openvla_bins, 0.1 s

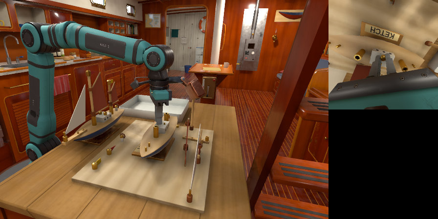R -21 38 717, -2 94 35, -23 -34 91, 15. Base. Camera 1224, 2 -94 -35

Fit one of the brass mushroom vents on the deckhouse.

128 128 128 128 128 128 65 128 128 128
